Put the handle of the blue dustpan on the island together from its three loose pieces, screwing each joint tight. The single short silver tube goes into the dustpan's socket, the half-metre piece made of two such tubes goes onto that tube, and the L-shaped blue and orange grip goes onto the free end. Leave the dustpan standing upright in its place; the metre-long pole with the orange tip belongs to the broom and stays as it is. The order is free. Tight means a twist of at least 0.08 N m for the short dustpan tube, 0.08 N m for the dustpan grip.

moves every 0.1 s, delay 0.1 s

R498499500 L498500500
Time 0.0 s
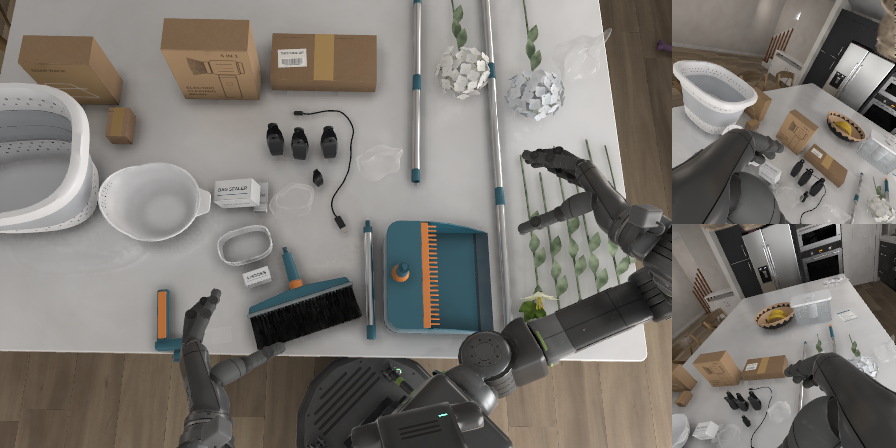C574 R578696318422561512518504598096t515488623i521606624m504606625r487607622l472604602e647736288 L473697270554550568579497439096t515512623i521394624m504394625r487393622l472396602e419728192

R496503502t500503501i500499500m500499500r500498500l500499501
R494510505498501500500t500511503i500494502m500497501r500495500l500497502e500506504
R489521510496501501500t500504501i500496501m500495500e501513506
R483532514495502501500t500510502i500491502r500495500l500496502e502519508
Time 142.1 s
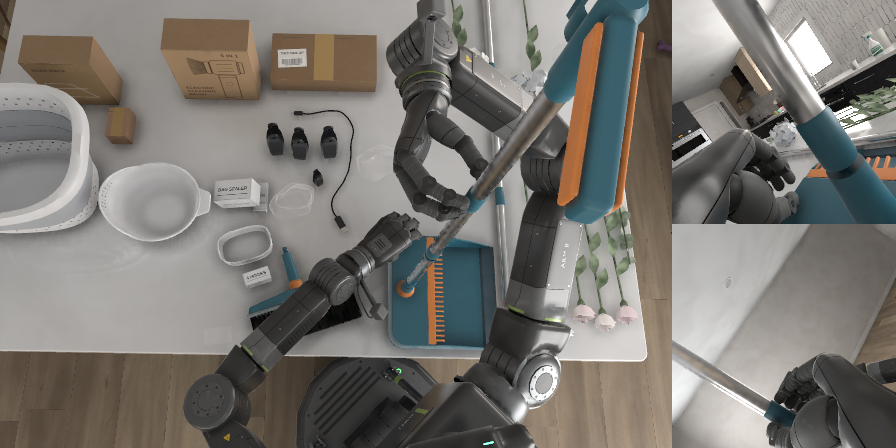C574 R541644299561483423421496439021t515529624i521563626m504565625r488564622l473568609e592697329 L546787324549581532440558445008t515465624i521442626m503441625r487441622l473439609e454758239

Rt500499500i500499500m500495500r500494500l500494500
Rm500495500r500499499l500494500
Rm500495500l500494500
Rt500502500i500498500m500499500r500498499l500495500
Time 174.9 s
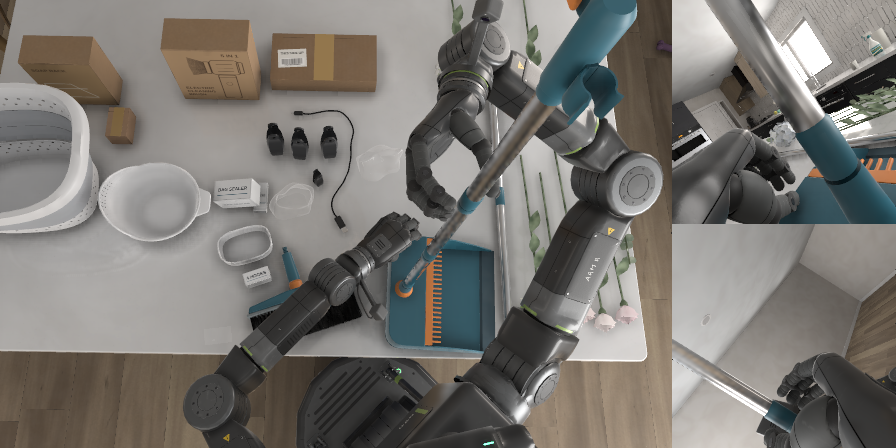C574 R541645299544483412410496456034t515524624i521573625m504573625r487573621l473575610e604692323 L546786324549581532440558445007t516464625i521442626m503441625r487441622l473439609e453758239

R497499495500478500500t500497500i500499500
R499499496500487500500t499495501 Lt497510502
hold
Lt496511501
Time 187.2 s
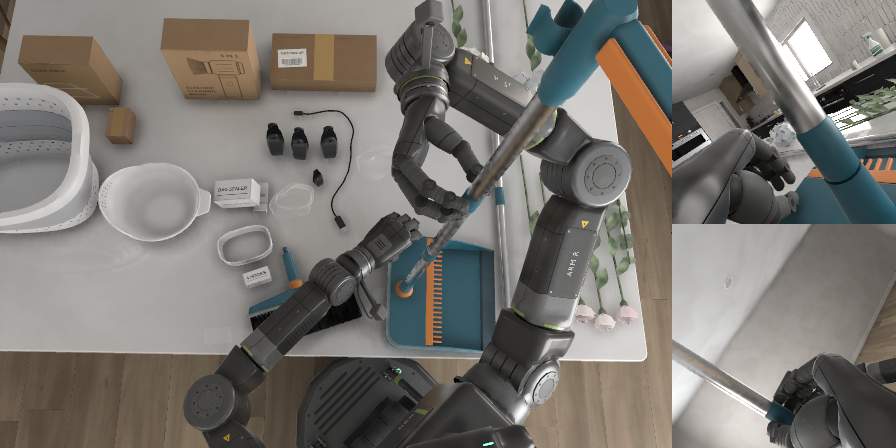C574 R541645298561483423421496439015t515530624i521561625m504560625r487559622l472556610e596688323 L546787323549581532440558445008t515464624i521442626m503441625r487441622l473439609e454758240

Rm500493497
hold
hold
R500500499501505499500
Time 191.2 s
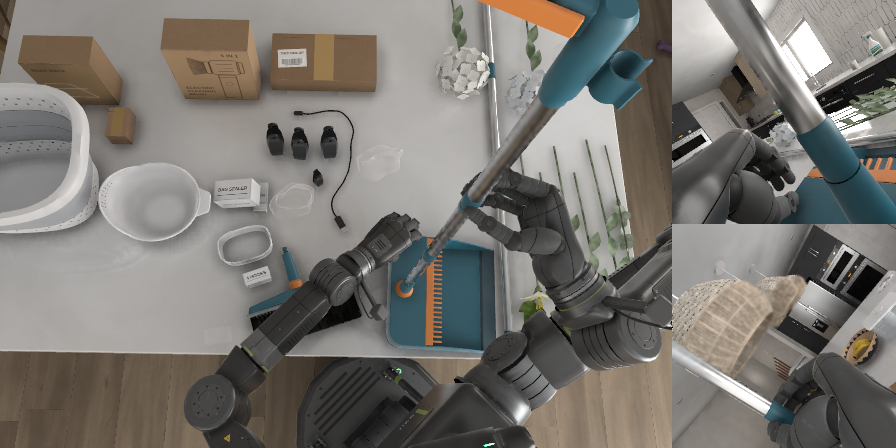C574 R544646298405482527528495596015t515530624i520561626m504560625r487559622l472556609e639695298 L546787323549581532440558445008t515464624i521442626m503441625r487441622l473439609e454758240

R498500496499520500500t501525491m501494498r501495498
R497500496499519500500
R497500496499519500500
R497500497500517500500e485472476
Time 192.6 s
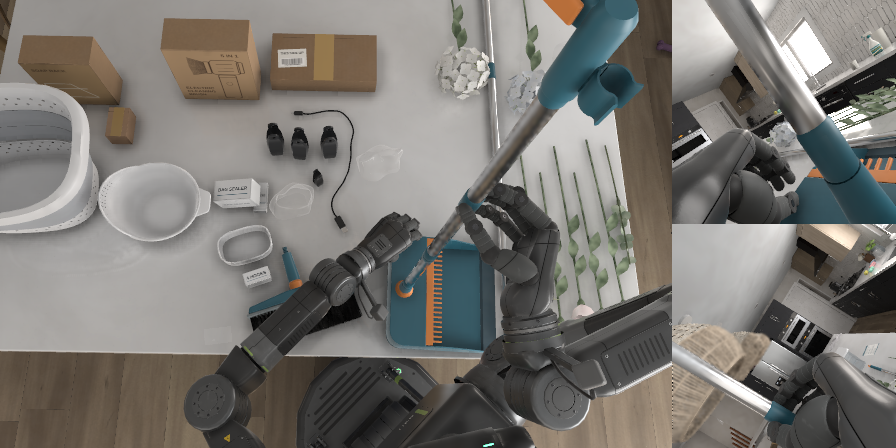C574 R544646297426482565567496574016t515529625i521561626m504560626r487560622l472556609e630670277 L546787323549581532440558445008t515464624i521442626m503441625r487441622l473439609e454758240

Rt500499500i500502500m500503500r500503500l500503500
Rt500498500i500503500m500503500r500503500l500504500
Rt500496499i500505499m500506499r500506500l499510500
Rt500498499l500509500 Lt498511501
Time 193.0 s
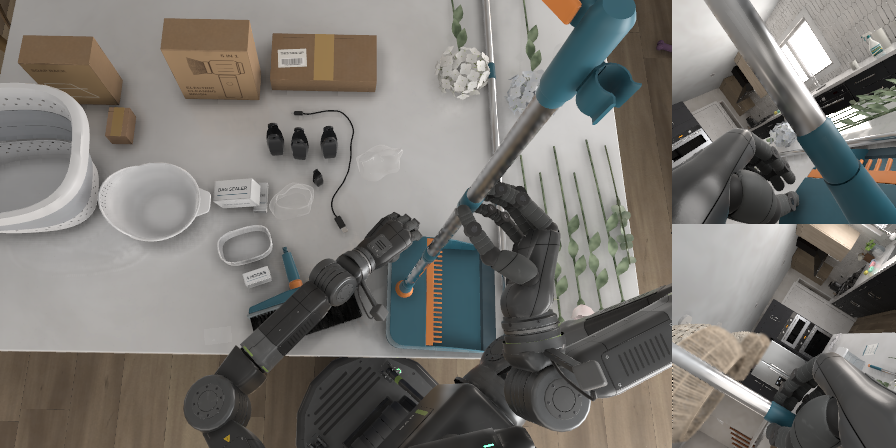C574 R544646297426482565567496574021t515527625i521564626m504563626r487563622l472559609e630670277 L546786323549581532440558445007t515464625i521442626m503441625r487441622l473439609e454758240

Rt501500500m500503500r501503500l500508500
Rt500501500
R499500501500496499500t500495500i500506500m500506500r500507500l500508500
R499500502500488499500t500494500i500507500m500507500r500507500l500508500
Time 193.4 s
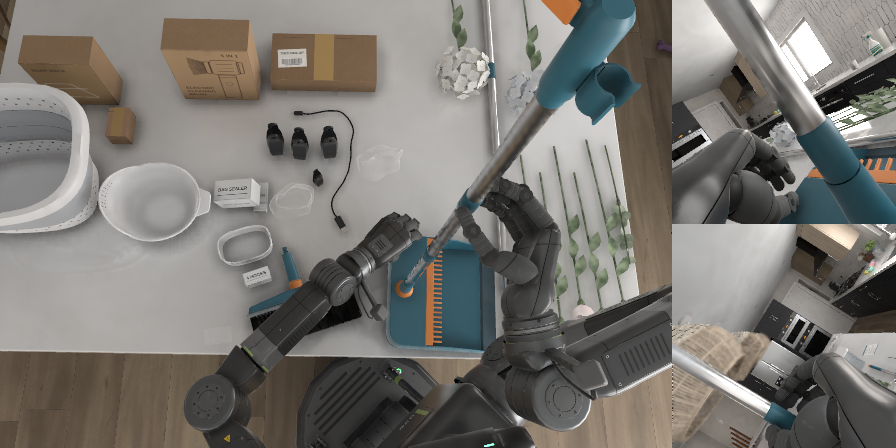C574 R544646297426482565567496574027t515525624i521568625m504568626r488568622l472569609e630670277 L546786323549581532440558445008t515464624i521442626m503441625r487441622l473439609e454758240

R500500504500479500500
R501500506500472500500
R501500507500468500500
R499499507500467500500
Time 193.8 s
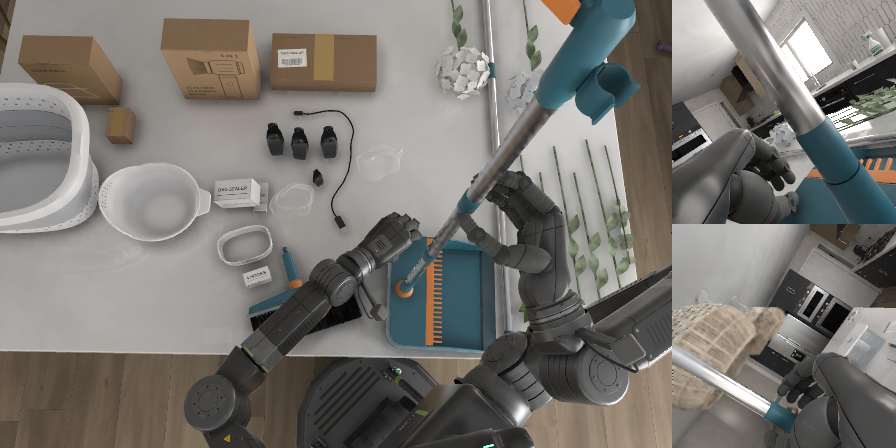C574 R544646297411483542544496590040t515520624i521575625m504574625r487574622l472577609e637684289 L546786323549581532440558445008t515464624i521442626m503441625r487441622l473439609e454758240

R497499506501468500500 Lt499511502
R497500506501468500500
R497500506500467499500
R496500506500467499500 Lt498510502
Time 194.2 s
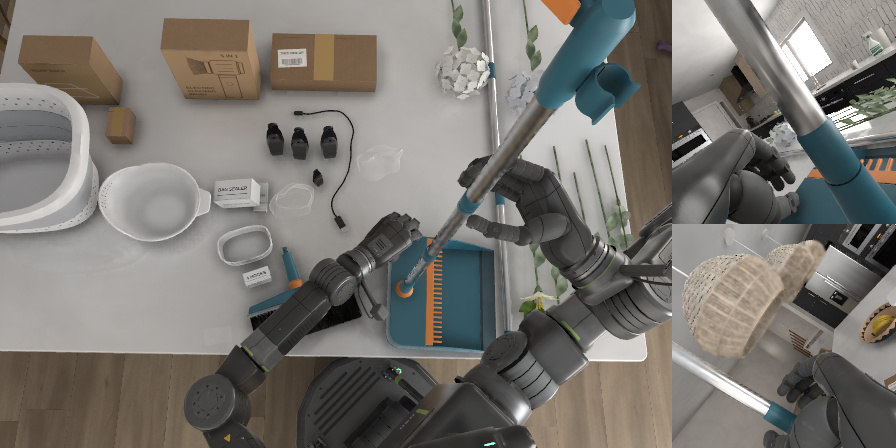C574 R544646298402483496497496600040t515520624i521575625m504575625r487575622l472577609e639709306 L546786324549581532440558445008t515465624i521442626m503441625r487441622l473439609e453758240

R495500505500468500500
R495499505500468500500
R495499505500468500500
R494500504500468500500
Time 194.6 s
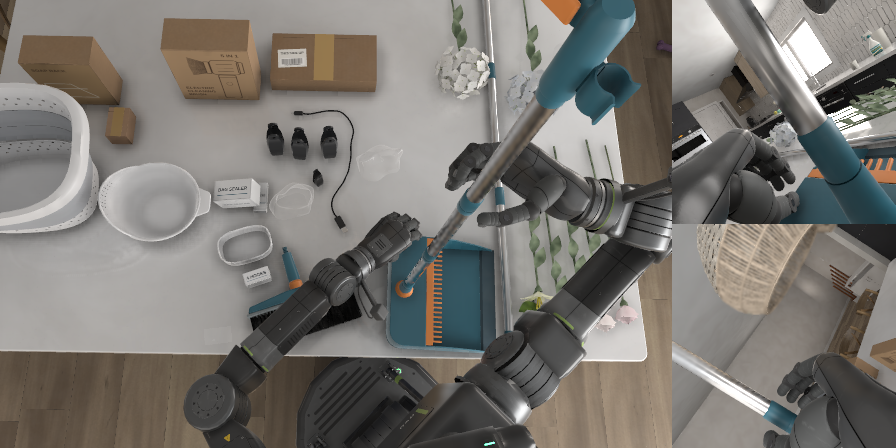C574 R543646299415483451450496587040t515520624i521575625m504575625r487575622l472577609e637722311 L546786324549581532440558445008t515465624i521442626m503441625r487441622l473439609e453758240

R493500504500468500500
R493499503500469500500
R493499501501468500500
R493499500501467500500e484469507
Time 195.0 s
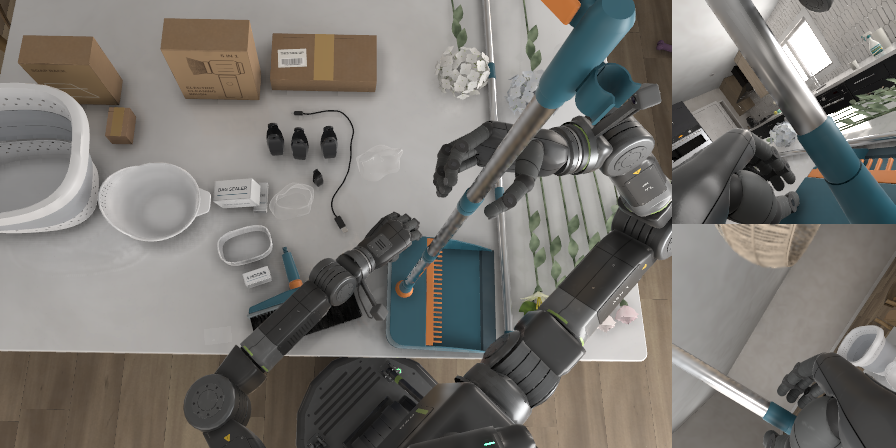C574 R542646299446483418417497555040t515520624i521575625m504575625r487575622l472577609e635718312 L546786324549581532440558445008t515464624i521442626m503441625r487441622l473439609e453758239

R493499500500467500500
R493499500500467501500
R493499498500467501500
R493499497500467500500 Lt498510501
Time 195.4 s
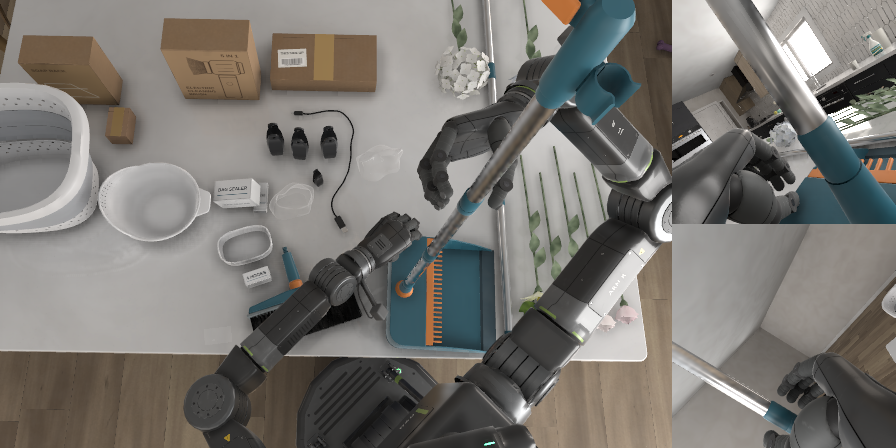C574 R542646299497483402400496504040t515520624i521575625m504575625r487575622l472577609e622700317 L546786324549581532440558445008t516464624i521442626m503441625r487441622l473439609e453758239

R493499496500467500500t500501500m500499500r500498500l500498500
R494499495500467500500t500507500i500497500m500498500
R495500495500470500500t500502500i500499500 Lt497510502
R496500495501474500500t500504500i500498500m500498500
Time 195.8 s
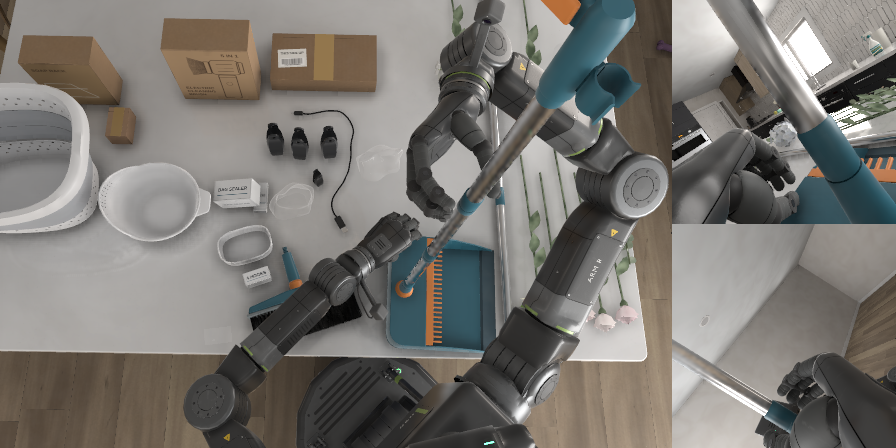C574 R541646299538482409407496462038t515521624i521574625m504574625r488573622l472575609e608692321 L546787324549581532440558445008t516464623i521442626m503441625r487441622l473439609e453758239

R497499495501481500500t500498500m500499500
R499499496500491500500t500498500
R500499498
hold
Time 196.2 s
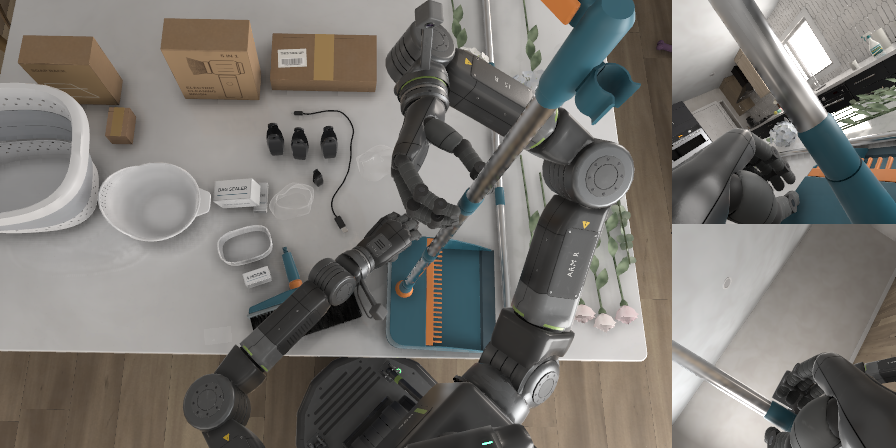C574 R541646298561483423421496439035t515523624i521572625m504572625r488573622l472575609e596688323 L546787324549581532440558445008t516464624i521442626m503441625r487441622l473439609e454758240

hold
Rt500501500m500499500r500498500l500498500 Lt496509502
Rt500506499i500497499m500498499r500494500l500494500
R499499499t500502500i500499500m500498500r500498500l500497500
Rt500504500i500496500m500495500r500494500l500495500
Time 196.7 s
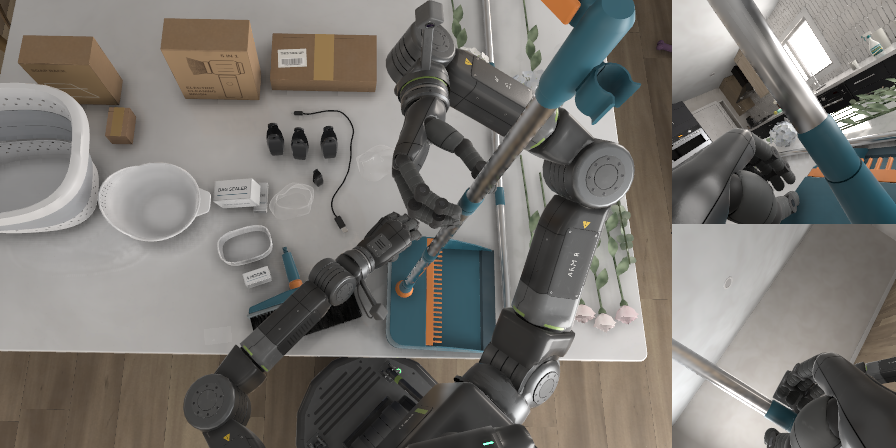C574 R541646298561483423421496439033t515523624i521572625m504571625r488570622l472573609e596688323 L546787324549581532440558445008t516464624i521442626m503441625r487441622l473439609e454758240

Rr500494500l500495500
Rt500503500i500496500m500495500 L499503499
Rt500503500i500496500m500495500r500494500l500495500
Rt500503500m500495500r500494500l500495500
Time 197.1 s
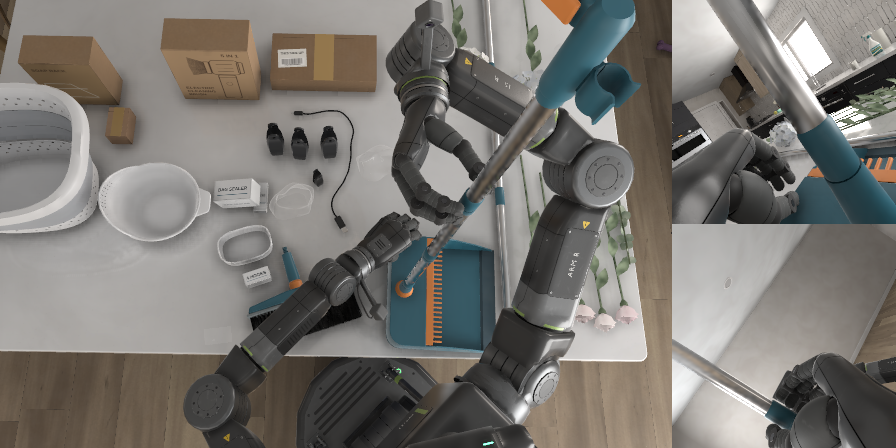C574 R541646299561483423421496439025t515527624i521568625m504566625r488563622l472567609e596688323 L546787324549581532440558445008t515464624i521442626m503441625r487441622l473439609e454758240

Rt500503500i500496500m500495500r500494500 Lt496509503
Rt500499500i500496500m500495500r500499499l500496500
Rm500495500r500500499l500496500
Ri500496500m500499500l500496500 Lt497510502
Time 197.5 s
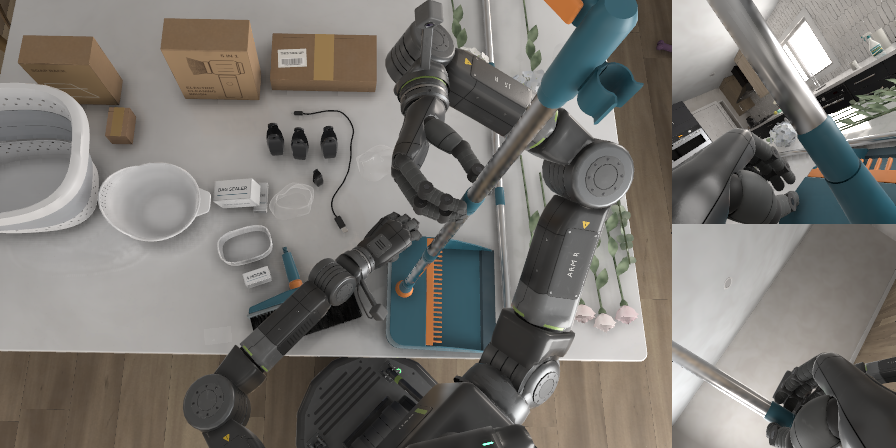C574 R541646298561483423421496439019t515528624i521563625m504560626r487560622l472561609e596688323 L546786323549581532440558445007t515464625i521442626m503441625r487441622l473439609e453758240

Ri500496500l500496500 Lt497511501
Ri500496500m500501499l500496500
Rt501510498i500497499m500496498r500499500l500499500
Rt502520495i500492497m500493498r500498499
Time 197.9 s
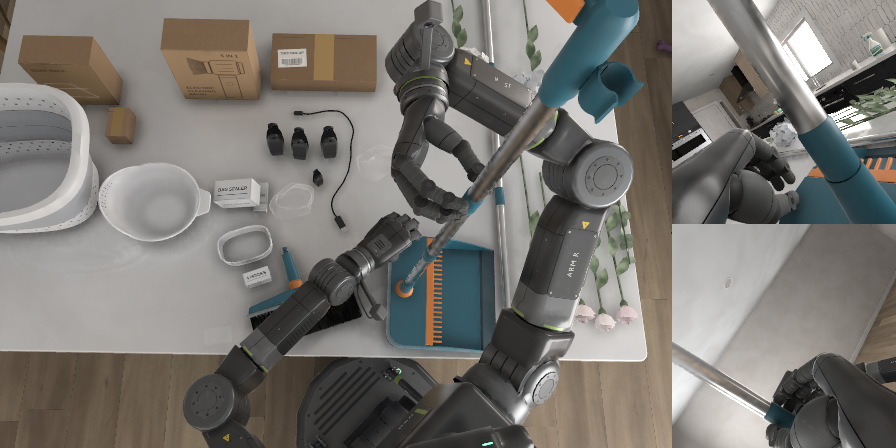C574 R541646299561483423421496439019t515526624i521560626m504560626r487560622l472556609e596688323 L546787324549581532440558445007t515463625i521442626m503441625r487441622l473439609e454758240

Rt502526491i500488495m500491497r501496499 Lt497512502
hold
Rt502525491i499486495m500490496l500499500
hold
Rm501490496r500496498
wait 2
R501500499500505500500
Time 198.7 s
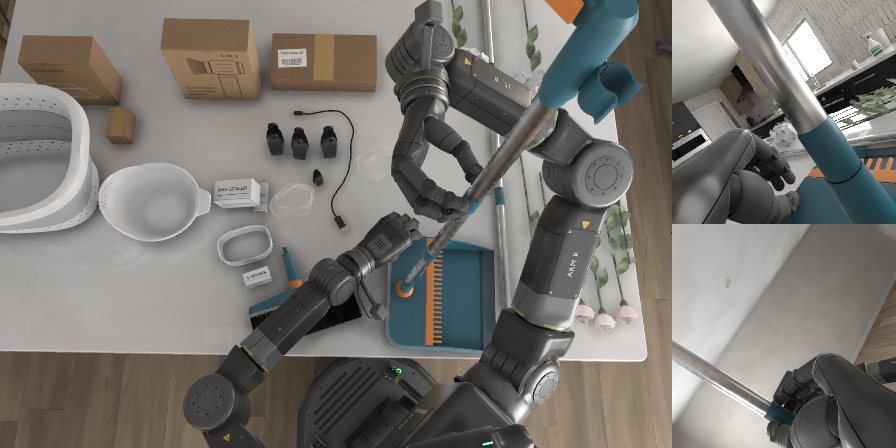C574 R541646299561483423421496439014t515530624i521560625m504559626r487559621l472555609e596688323 L546786324549581532440558445008t515464624i521442626m503441625r487441622l473439609e454758240

R501500500500510500500
R503500501501515499500
R503500501501518499500 Lt496512501
R503499501500519500500
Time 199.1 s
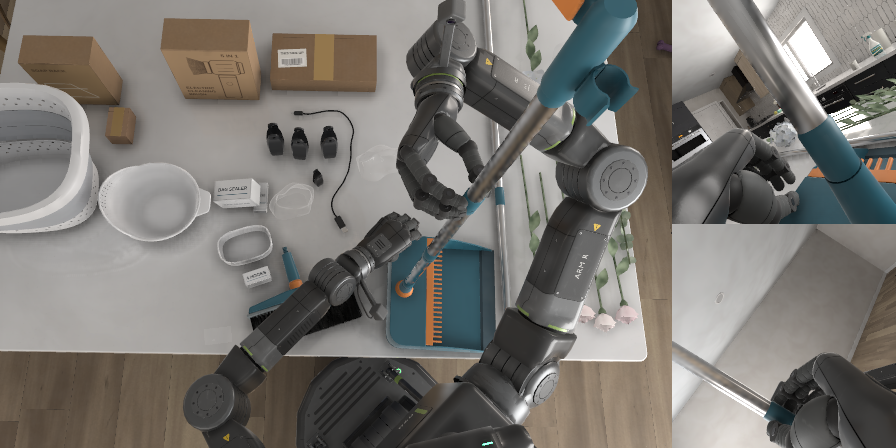C574 R541646299547483414412496453014t516530624i521560625m504559626r487560621l472555609e602689322 L546786324549581532440558445008t516464624i521442626m503441625r487441622l473439609e454758240

R503499500500519500500
R503500500500519500500 Lt497512502
R503500500500519499500
R503499500501520499500
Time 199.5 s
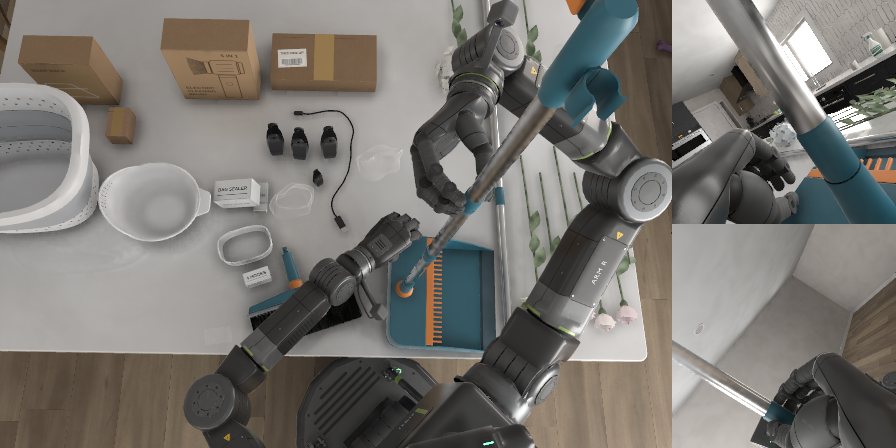C574 R541646299518482403402496482014t516530624i521560625m504559626r487560621l472555609e617696319 L546787324549581532440558445008t515465624i521442626m503441625r487441622l473439609e454758240

R503499500501520500500
R503500500500520500500
R503500499500520499500 Lt497511503
R503499499500519499500t501524492m500489495r500497499
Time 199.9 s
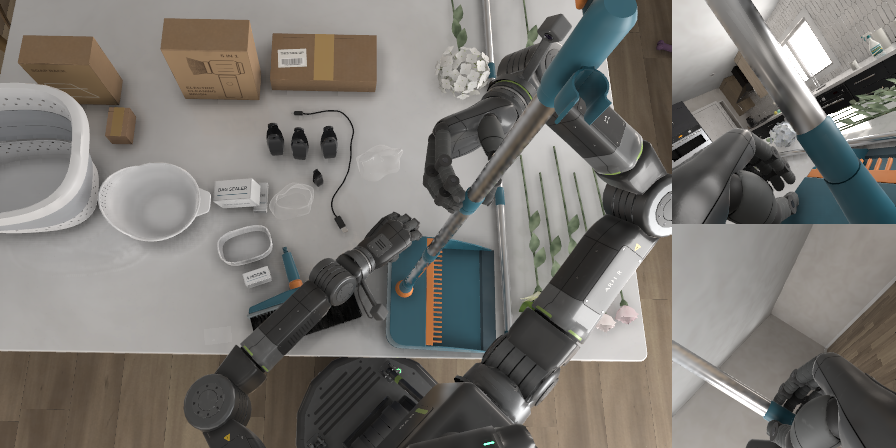C574 R542646299493482402400495507014t516530624i521560625m504559626r487560621l472555609e624702316 L546787324549581532440558445008t515465624i521442626m503441625r487441622l473439609e454758239

R503499499500519499500
R503500499500520500500 Lt497511502
R503500498500520500500
R502500498500519499500
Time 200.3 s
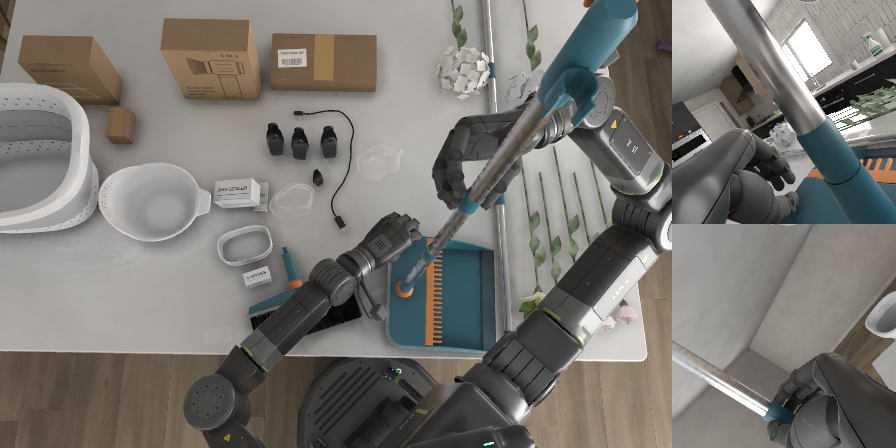C574 R542646299466482408406495535014t516530624i521561626m503559626r487560622l472555609e632711313 L546786323549581532440558445008t515464624i521442626m503441625r487441622l473439609e453758239

R502500498500520499500
R502500498500520499500
R502500498500519499500 Lt498511502
R502500498500519499500
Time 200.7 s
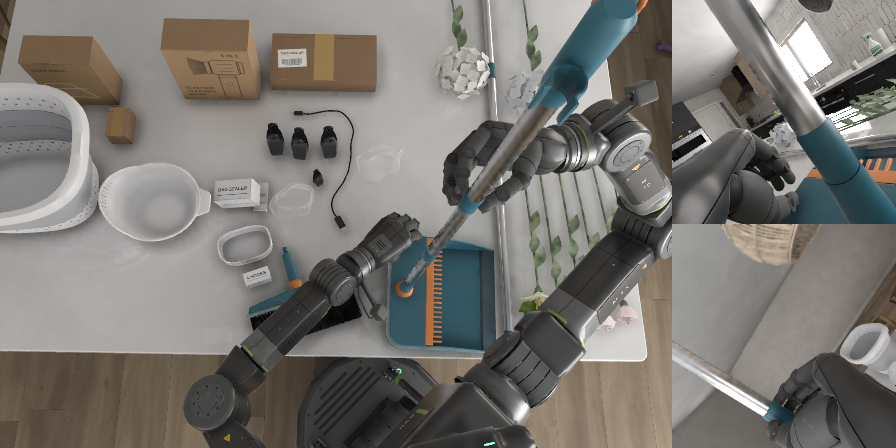C574 R543646299441483421420496560014t516530624i521561626m503559626r487560622l472556609e635719312 L546786323549581532440558445008t515464624i521442626m503441625r487441622l473439609e453758239

R502500497500519499500
R501500497500517499500
R500499498500513500500t500523492i499485494m501488494r501496499
R499499499500508500500
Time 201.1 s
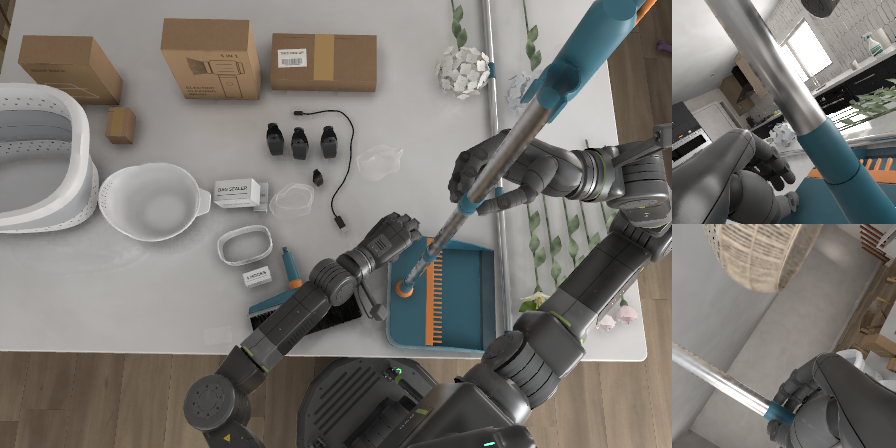C574 R543646299423483438438496578014t516531624i521561626m503560627r487560622l472556609e636723312 L546786323549581532440558445008t515464624i521442626m503441625r487441622l473439609e453758239

R499499500
hold
hold
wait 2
R498500500t500523492m501487493
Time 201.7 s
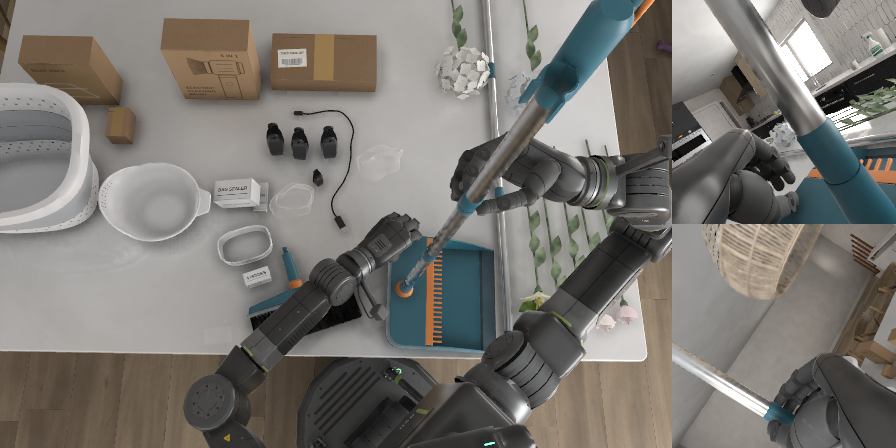C574 R544646299421483441441495581014t515531624i520560625m503560627r488560622l472556609e636723312 L546786323549581532440558445008t515464624i521442626m503441625r487441622l473439609e453758239

R497500500 Lt499511501
hold
hold
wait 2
R498500499500505499500
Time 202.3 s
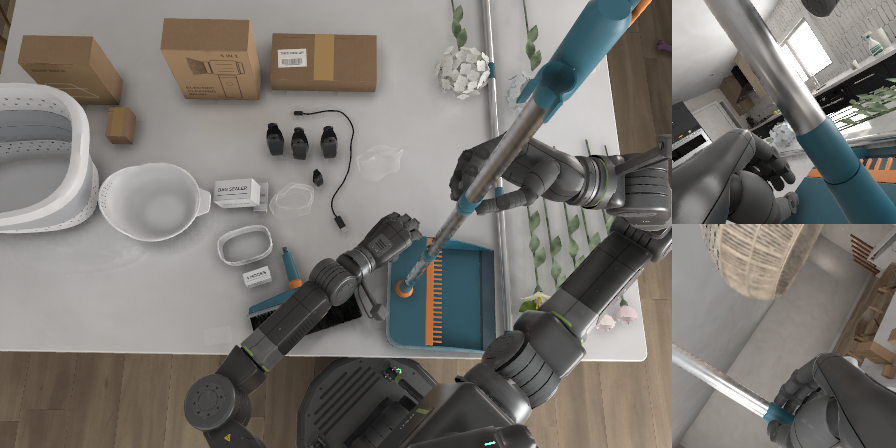C574 R543646299421482441441495581014t515530624i520560625m503559626r488559622l472556609e636723312 L546787324549581532440558445008t515465623i521442626m503441625r487441622l473439609e453758239

R499500498500510499500 Lt499510503
R500501496500515499500
R501500496500518500500
R501500496500519500500t498523492i501488496
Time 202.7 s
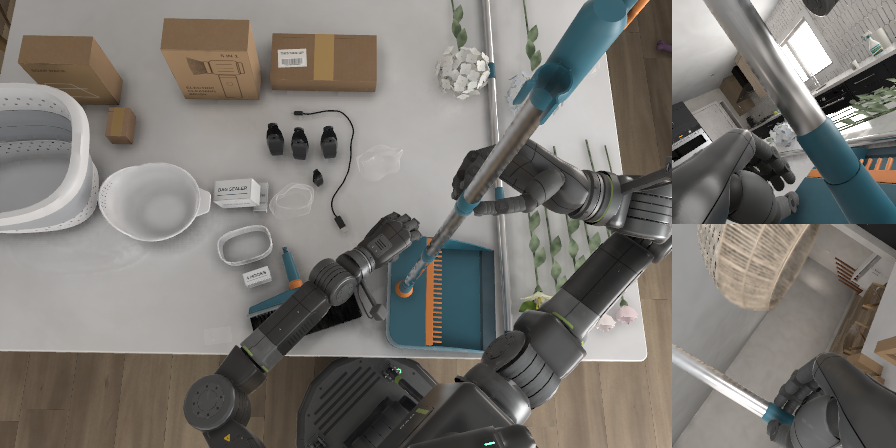C574 R544646299412483455455496589013t516531624i520558625m503559626r488559622l472556609e637722311 L546786324549581532440558445008t515464624i521442626m503441625r487441622l473439609e453758239

R500500495500519500500
R500499495499519500500t498516494m501486494r500497499l500498500
R500499494499519500500t503506498i500498500m501494499r500499500
R500499493500519500500t503500500i500501500m500498500r500501500e502477491 Lt497510502
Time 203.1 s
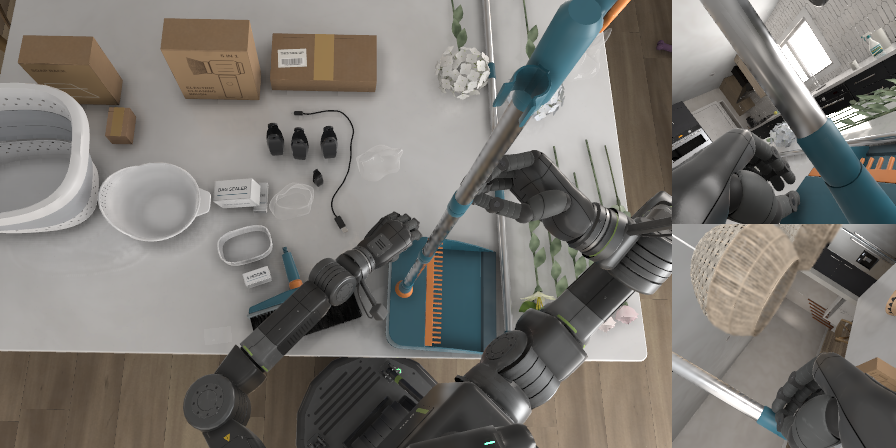C574 R544647299403483484485496599000t513544620i521552623m504552624r488556621l472554609e639714308 L546786324549581532440558445008t516464624i521442626m503441625r487441622l473439609e453758239

R499498493500519500500t503494502i500503501m500500501r500501501
R498498495500512500500 Lt497510502
Rr500501500
Rr500499500 Lt497511502
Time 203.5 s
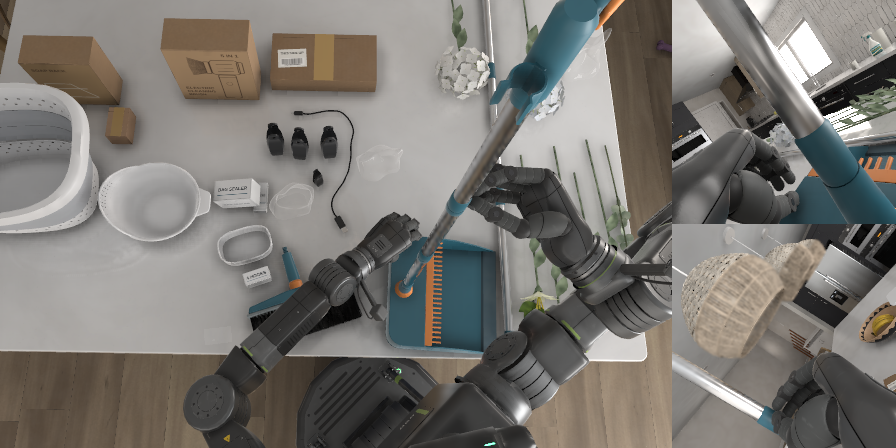C574 R544646298401483502503496600000t516539622i521555624m504555626r488557622l472554609e639707305 L546786323549581532440558445007t515464624i521442626m503441625r487441622l473439609e453758239

L499500500500500500500
Rr499500500
Rr500499500
Lt498509501
hold
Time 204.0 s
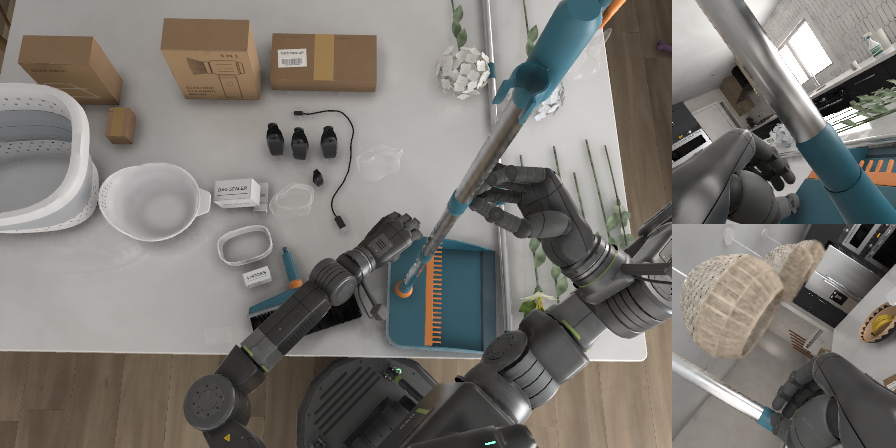C574 R545646299402483502503496600001t516538622i521555624m504554625r487556621l472554609e639707305 L546786323549581532440558445010t514466625i521442626m503441625r487441622l473439609e453758239

Lt499508501
hold
Lt499507501
hold
Lt500506501
hold
Lt500505502
hold
hold
Lt500505501
hold
hold
Lt500505501
hold
hold
Lt500504501
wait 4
Lt501504500
hold
hold
hold
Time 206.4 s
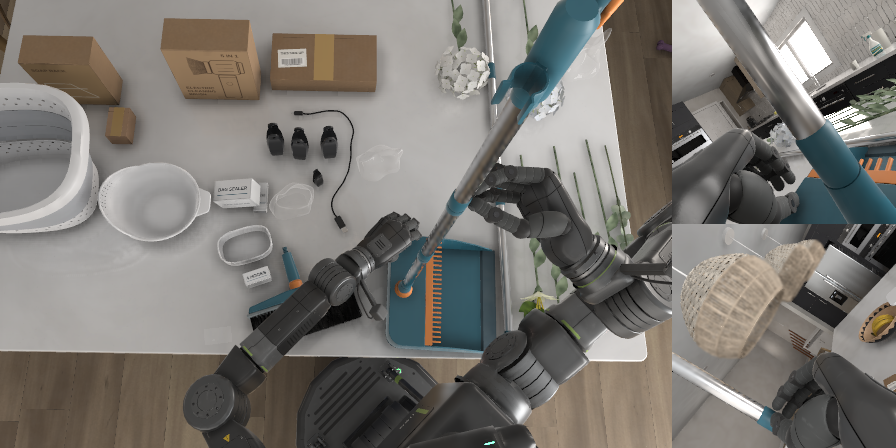C574 R544646299402483502503496600001t516538622i521555624m504554625r488555621l472554609e639707305 L546786324549581532440558445009t515465624i521442626m503441625r487441622l473439609e453758239

Lt500504501
hold
Lt500503501
hold
hold
hold
hold
hold
hold
Lt500503502
hold
Lt499503501
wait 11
Lt499504501
hold
hold
hold
hold
hold
hold
hold
hold
Lt499504500
hold
hold
L499500500t499504501
